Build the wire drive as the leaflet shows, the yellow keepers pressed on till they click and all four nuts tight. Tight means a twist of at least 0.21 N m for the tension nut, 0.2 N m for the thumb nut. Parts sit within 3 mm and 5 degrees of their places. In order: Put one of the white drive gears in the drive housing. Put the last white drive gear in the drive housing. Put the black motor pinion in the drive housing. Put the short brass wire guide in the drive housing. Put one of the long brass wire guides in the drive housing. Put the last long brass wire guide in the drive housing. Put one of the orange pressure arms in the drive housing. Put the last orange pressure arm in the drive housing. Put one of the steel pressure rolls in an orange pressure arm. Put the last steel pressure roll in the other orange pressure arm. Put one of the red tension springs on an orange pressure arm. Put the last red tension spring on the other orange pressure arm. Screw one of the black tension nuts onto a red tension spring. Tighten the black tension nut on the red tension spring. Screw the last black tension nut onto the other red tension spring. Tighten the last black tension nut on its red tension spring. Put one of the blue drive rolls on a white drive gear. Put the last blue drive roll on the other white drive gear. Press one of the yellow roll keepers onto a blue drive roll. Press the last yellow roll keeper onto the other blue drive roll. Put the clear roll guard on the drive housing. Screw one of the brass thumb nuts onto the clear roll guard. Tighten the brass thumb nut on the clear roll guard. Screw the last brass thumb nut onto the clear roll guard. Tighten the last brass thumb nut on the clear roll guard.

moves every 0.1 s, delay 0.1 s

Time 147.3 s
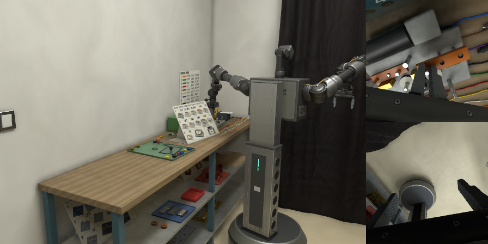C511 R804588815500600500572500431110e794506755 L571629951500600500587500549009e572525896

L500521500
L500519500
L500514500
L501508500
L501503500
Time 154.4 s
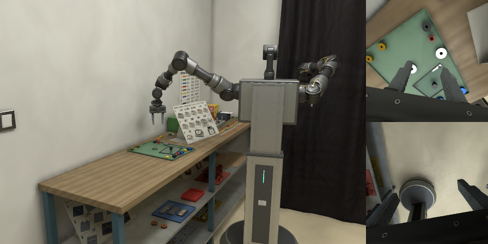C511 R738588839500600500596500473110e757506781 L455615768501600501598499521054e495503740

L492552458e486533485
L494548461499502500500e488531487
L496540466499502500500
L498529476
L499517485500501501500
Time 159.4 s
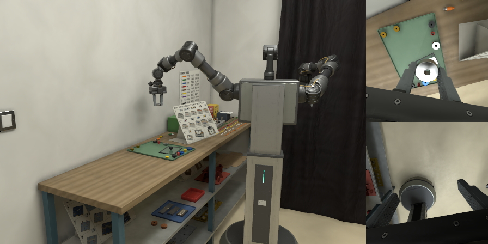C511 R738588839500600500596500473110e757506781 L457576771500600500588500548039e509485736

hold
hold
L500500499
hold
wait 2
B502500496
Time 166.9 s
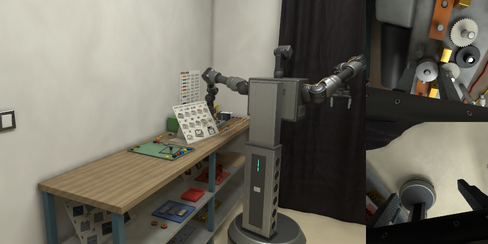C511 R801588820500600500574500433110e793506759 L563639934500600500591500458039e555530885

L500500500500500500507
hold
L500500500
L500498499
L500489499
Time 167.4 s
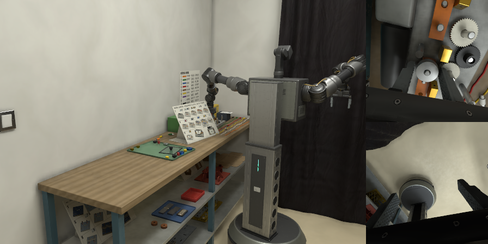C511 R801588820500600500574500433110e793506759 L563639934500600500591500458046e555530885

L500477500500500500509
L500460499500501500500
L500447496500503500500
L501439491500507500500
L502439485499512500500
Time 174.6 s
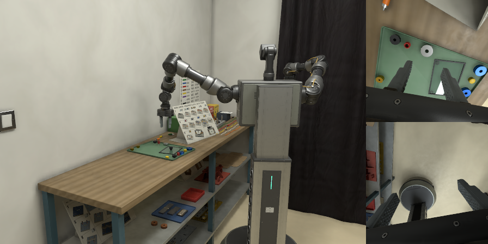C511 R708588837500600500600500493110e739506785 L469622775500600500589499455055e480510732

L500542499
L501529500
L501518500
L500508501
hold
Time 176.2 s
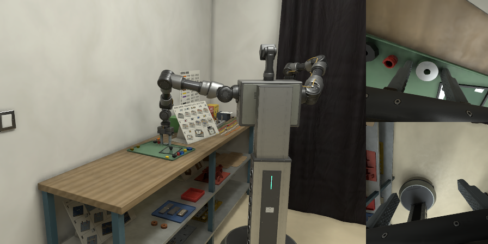C511 R708588837500600500600500493110e739506785 L469648774500600500590500455055e474529735

L501500499501500500460
L500500499501500500460
L500500500500500500460
L500499500500500500460
L501500500500500500490
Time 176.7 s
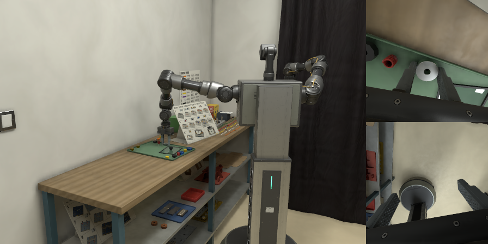C511 R708588837500600500600500493110e739506785 L469648774500600500590500456039e474529735

L500500500500500500490
L500497500500500500490
L500487500
L500472500
L500453500
L500438500
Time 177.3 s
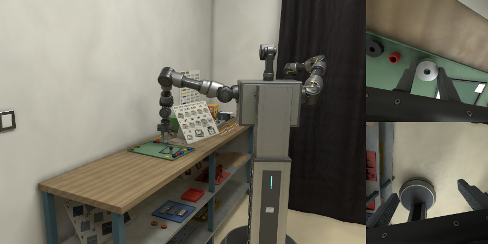C511 R707588837500600500600500493110e739506785 L469638774500600501590500456039e476520734

L501430500
L501429499
L499429500499498499500
L497430502500494499500
L493431507500483499500
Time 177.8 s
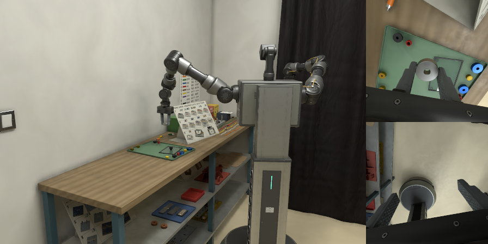C511 R708588837500600500600500493110e739506785 L469604774500600500591500458039e489495727

L489434511500472500500
L488443513499468500500
L488454512499471500500
L491468510500479500500
L494480506500486500500
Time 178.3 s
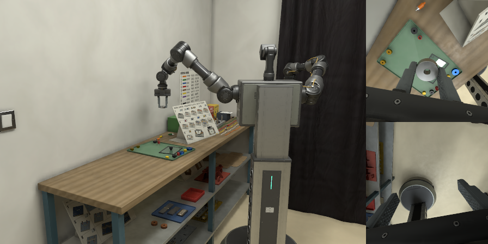C511 R708588837500600500600500493110e739506785 L464578779500600500600500503039e497485728

L498490502
hold
L500499500500500500500
L500500500
hold
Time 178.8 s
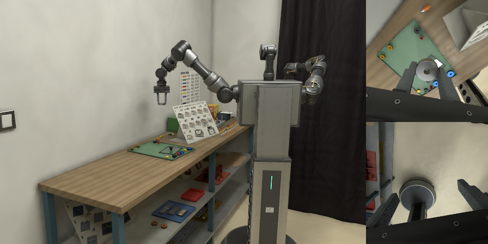C511 R708588837500600500600500493110e739506785 L463576780500600500600500508039e498484728

hold
hold
L500500499
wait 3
B502500497
B508500488
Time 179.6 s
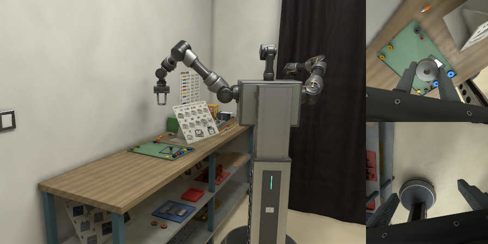C511 R708588837500600500600500493110e739506785 L463576780500600500600500508039e498484729

B517500476
R503502502 L502499504 B525499466
B533499458
B540499449
L502499501 B547498439
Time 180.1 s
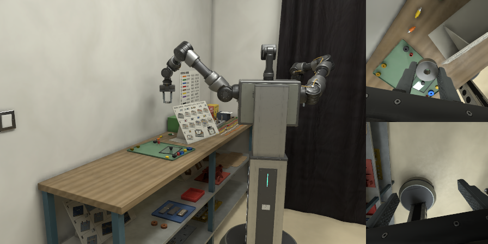C511 R727588837500600500598500480110e753506781 L477576813500600500600500495039e506484763

R501500500 B550498431
R503501500 L503499501 B553497426
B554497423
B553497423
L501498500 B551497427
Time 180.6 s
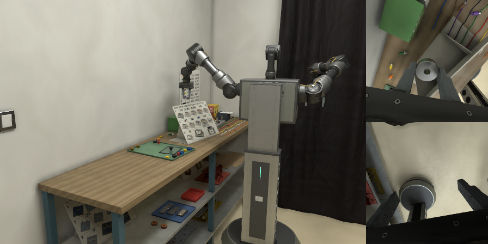C511 R766589833500600500589500455110e776506771 L518576876500600500595500469039e533484820

B547498430
B542498437
B535499448
L498499497 B528499458
R498498499 B520500470
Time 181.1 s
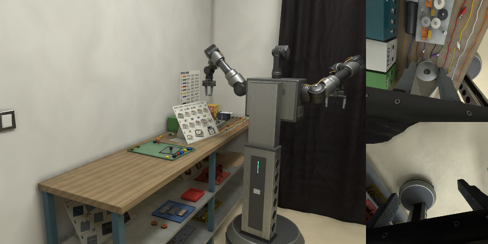C511 R796589821500600500577500436110e791506759 L565576919500600499586500448039e564484858

R497498499 L497499497 B511500482
L496499497
R496498499
L497499498
R500500500
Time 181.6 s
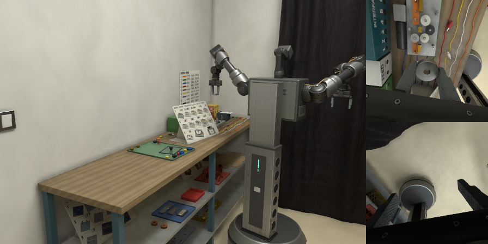C511 R800588818500600500574500433110e793506758 L573576924500600500583500445039e568484862

hold
hold
hold
hold
hold
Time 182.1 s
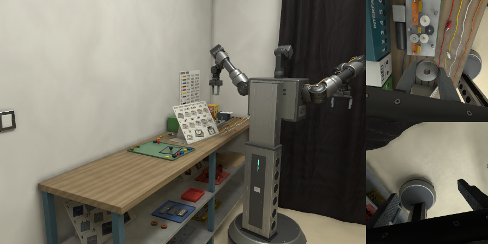C511 R801589818500600500574500433110e793506757 L574576925500600500583500444039e569484863

hold
hold
L504509505500497500500
L507520511500493500500
L510536519500487500500
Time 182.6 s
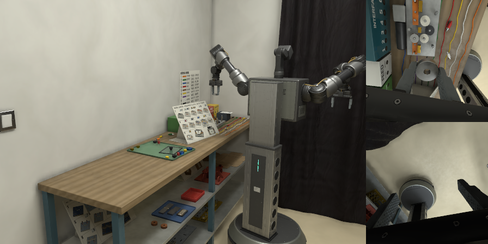C511 R801588817500600500574500433110e793506757 L575578926500600500585500447039e569487866

L512547528500483500500
L509554532500481500500
L503556534500481500500
L494555533501481500500
L487553530501481500500
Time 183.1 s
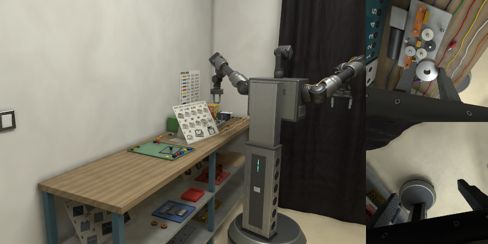C511 R801589818500600500574500433110e793506757 L578602940500600499596499473039e570506884

L483547524501483500500
L484539518501486500500
L488527513501490500500
L492516508501494500500
hold
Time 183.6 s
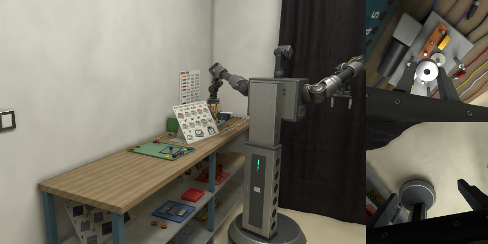C511 R801588818500600500574500433110e793506757 L571622950501600499600499497039e571522893

L499501500
hold
hold
hold
hold
hold
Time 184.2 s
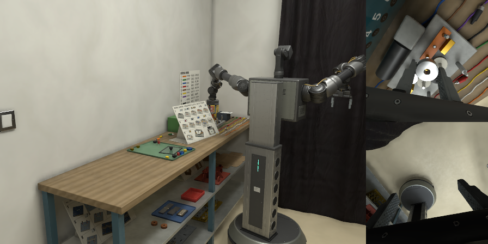C511 R801588818500600500574500433110e793506757 L571623950501600500600499498039e571522893

L501498500
hold
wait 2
L500508500
L500517500500499501500
L500523500
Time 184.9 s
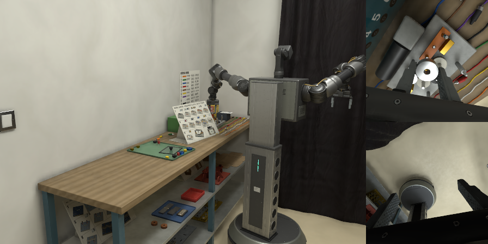C511 R801588817500600500574500433110e793506757 L571625950501600500600499498039e571524894

L501523501
L500519500
L500513500
L500508500
L500506499
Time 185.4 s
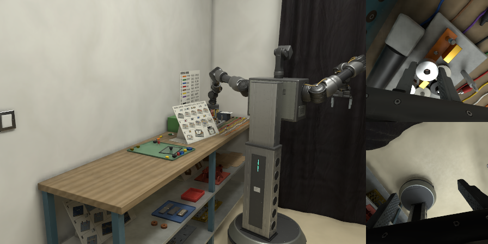C511 R801588818500600500574500433110e793506757 L571634951500600499600500499039e572529896

hold
hold
hold
hold
L501503500
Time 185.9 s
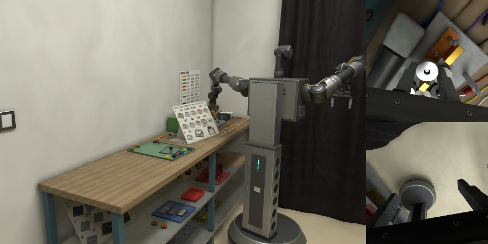C511 R801588818500600500574500433110e793506757 L571635950500600500600500499039e572530896

L501507500
L500508500
L500506500
hold
hold
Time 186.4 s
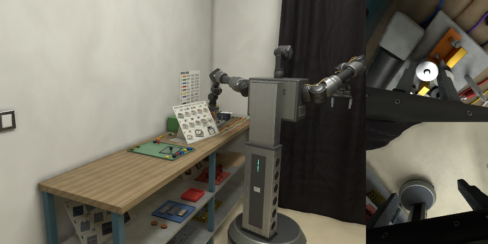C511 R801588818500600500574500433110e793506757 L571638951500600500600500499039e573532897

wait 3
L500500500500500499510
L500500500500500500507
hold
hold
L500493500
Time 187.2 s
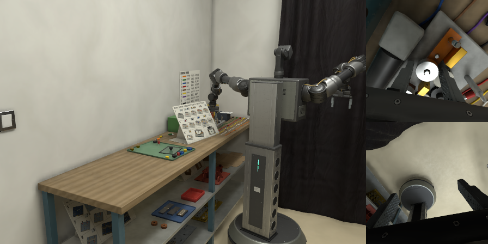C511 R801588818500600500574500433110e793506757 L571638951500600500600500499046e573532897

L500480500
L503464496500502499486
L508449489500505499500
L517447476500511500500
L528455462500517501500
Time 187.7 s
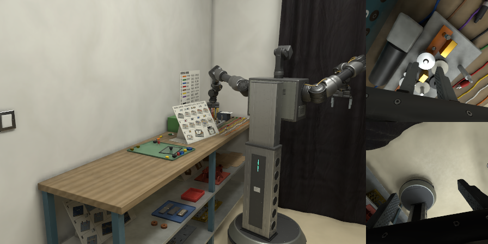C511 R801588818500600500574500433110e793506757 L573623948501600500600499495032e569519891

L535464451500521501500
L537469448499523500500
L538469447499524500500
L538469447499524500500
L539469447499523500500
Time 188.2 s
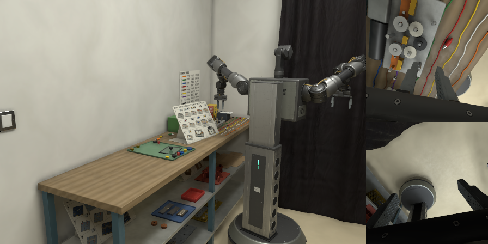C511 R801588818500600500574500432110e793506757 L590606925500600501591500459032e565500876

L538469448499523500500
L536471451499522500500
L531475457499519499500
L525482467499515499500
L517488478499510500500e499495493
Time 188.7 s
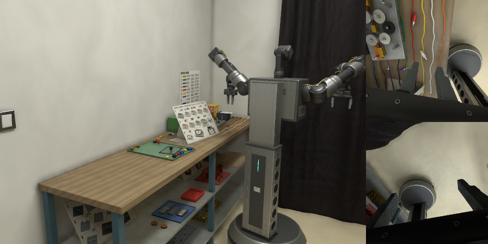C511 R801589817500600500574500433110e793506757 L607592901500600501572501430032e567487865

L510493487499506500500e496502498
Le495504500
hold
hold
hold
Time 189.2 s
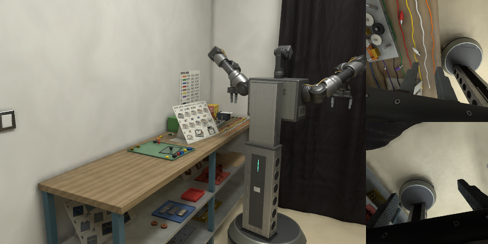C511 R801588818500600500574500433110e793506757 L610590897500600500566500425032e566488865

hold
B496500505
B490500514
B482500526
R497498499 L496499498 B475499537
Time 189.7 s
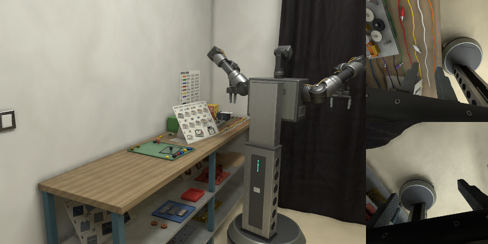C511 R797589820500600500576500435110e790506759 L604590893500600500569500427032e560488859

R496497499 B468499548
B462498556
B456497563
R500500500 L499499498 B451497571
B447496575
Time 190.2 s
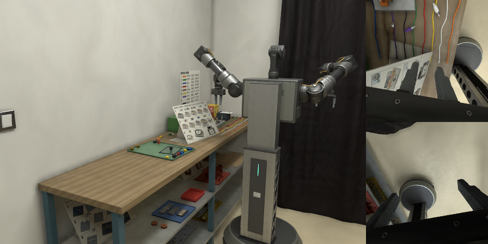C511 R769589832500600500588500452110e775506771 L565590864500600500582500443032e530488821

B443496580
R499499498 B441495584
B440495585
R500500499 B440495585
B441495582
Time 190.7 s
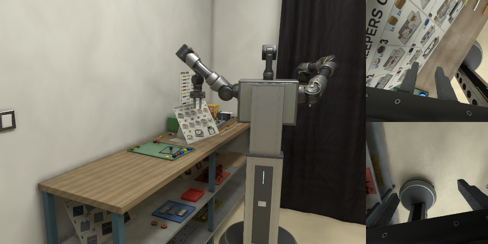C511 R725588837500600500598500480110e749506781 L521590807500600500595500469032e500488757

B442495580
B445496576
B449496569
B454496564
R502501501 B460497556
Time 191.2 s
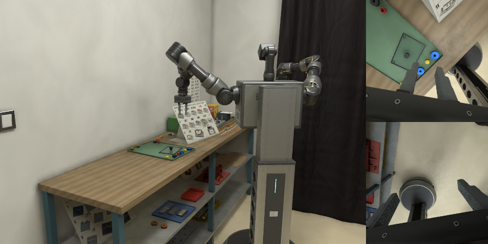C511 R686588830500600500600500507110e724506783 L497590746500600500600500496032e490488692

B466498545
L502500503 B473498536
R502502502 B480499528
R502501502 L501500503 B487499518
R502501502
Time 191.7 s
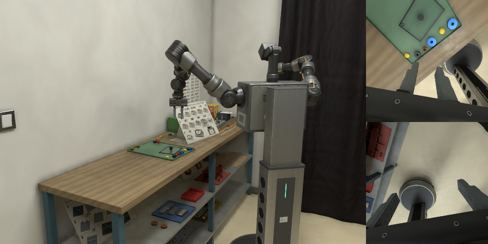C511 R669588823500600500598500519110e713506781 L492590717500600500600500509032e492488663

L500500503
hold
hold
hold
hold
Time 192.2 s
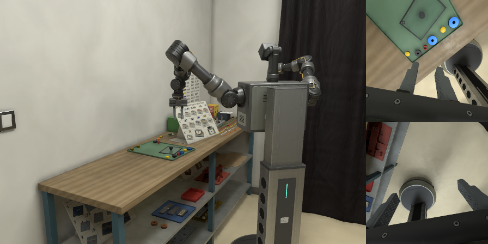C511 R670589824500600500598500519110e713506781 L492590717500600500600500509032e492488663

hold
hold
hold
hold
hold
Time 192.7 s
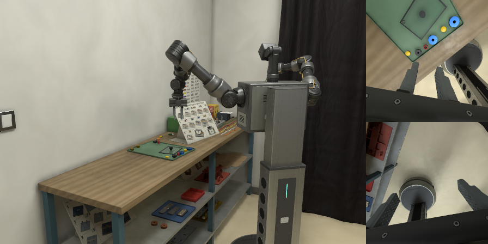C511 R669589824500600500598500519110e713506781 L492590717500600500600500509032e492488662

L500510498
L500521498
L501538497500501500500
L500549497
L501558496
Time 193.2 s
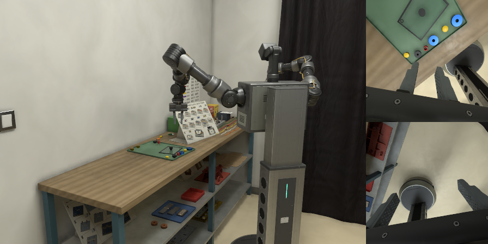C511 R669588824500600500598500519110e713506781 L492603716500600500600500508032e485496666

L500559496500501500500
L501558495
L501556495
L501549496e482543508
L500538497e488535506
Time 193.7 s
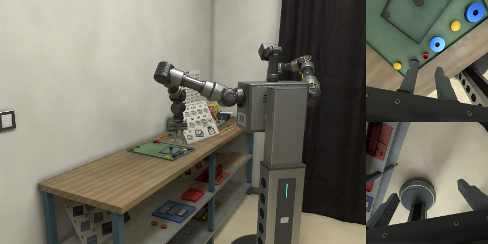C511 R669588824500600500598500519110e713506781 L493631714500600500600500507032e473520673

L501526498e492525503
L501517499e495517501
L501508499501501500500
hold
hold
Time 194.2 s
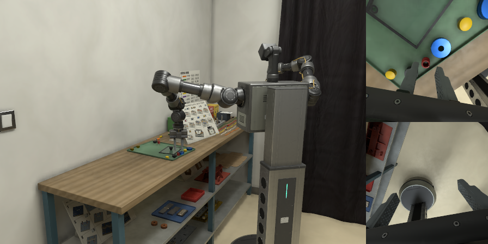C511 R669588824500600500598500519110e713506781 L493639713500600501600500506032e470527673

hold
L499509500
L497517500
L498520500
L499515500
L500508500
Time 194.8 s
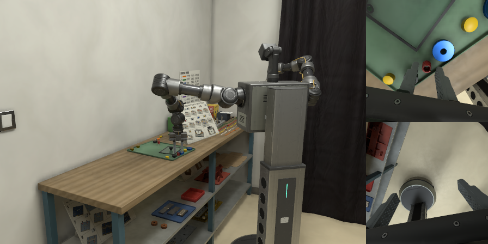C511 R669588824500600500598500519110e713506781 L492645713501600500600499506032e469535673

hold
hold
hold
hold
L500500500499500500468
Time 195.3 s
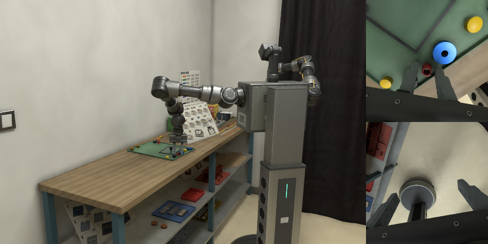C511 R669588824500600500598500519110e713506781 L492646713500600501600500506032e469535673

hold
hold
hold
hold
hold
L500494500
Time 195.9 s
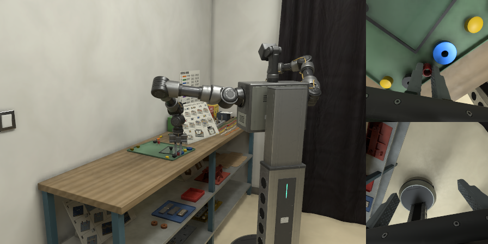C511 R669588823500600500598500519110e713506781 L492646713500600500600500506017e469535674

L500484500
L498468499500498500500
L494453495500494500500e514446491
L488444491500488500500
L482440487500482500500
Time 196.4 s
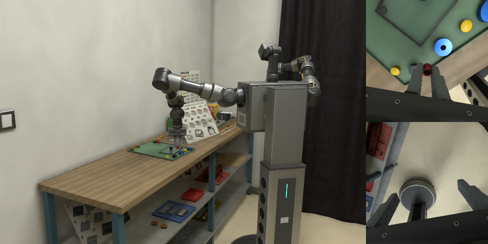C511 R669588824500600500598500519110e713506781 L490629712500600500599500514017e474516670

L479442485500478500500
L476443485500477500500
L476443485499477500500
L477443485499478500500
L477443485499478500500
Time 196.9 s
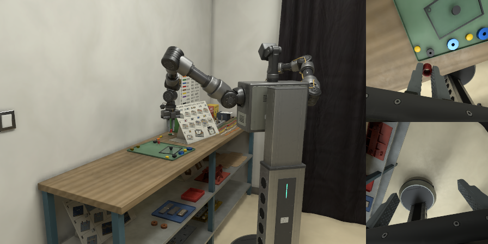C511 R669588824500600500598500519110e713506781 L479600704500600500586500550017e490492656

L477444486500478500500e526481474
L480449487500480500500e514496474
L482457489500482500500e505505477
L486469491499487500500e501504488
L491480495499491500500
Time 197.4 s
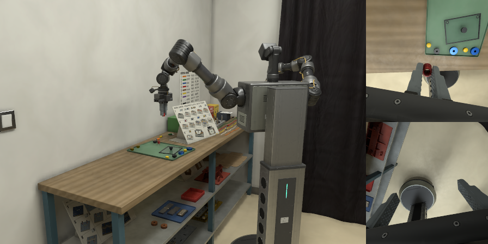C511 R669588823500600500598500519110e713506781 L469577698500600501566499575017e497489644

L496489498499496500500
L499495500
hold
L499500500500500500500
hold
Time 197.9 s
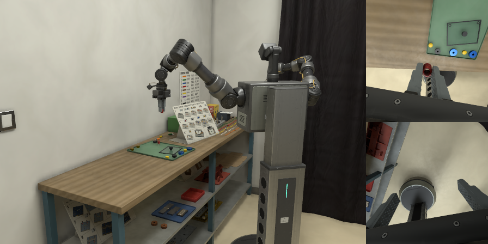C511 R669588824500600500598500519110e713506781 L468574698500600500563500578017e498488644

B500500500
B503500495
B509500487
B516500479
R502502503 B522500474
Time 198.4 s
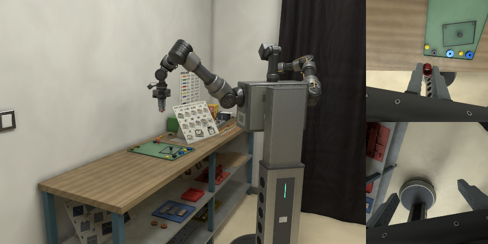C511 R676588824500600500599500515110e717506781 L469574708500600500566500575017e496488654

L501500504 B529499467
B534499461
B540499453
B545499446
L501499501 B550498437
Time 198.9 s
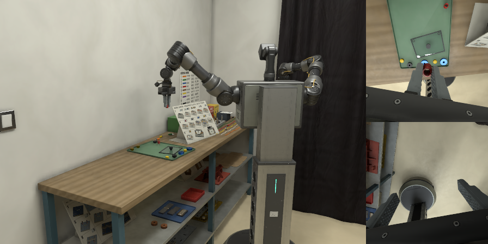C511 R701588832500600500600500497110e734506782 L476574755500600500579500562017e494488697

R502502502 B552498431
R503501501 L502499503 B555498425
B557497422
B558497418
B559497416
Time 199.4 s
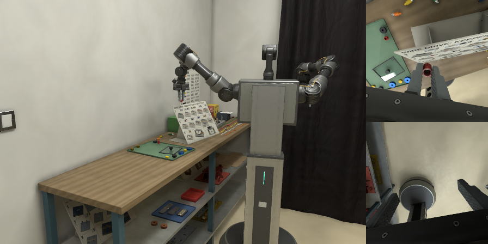C511 R742588835500600500595500469110e760506777 L505574825500600500593500537017e505488763

R501501499 B559497417
B559496415
B556497419
B554497422
B550497427
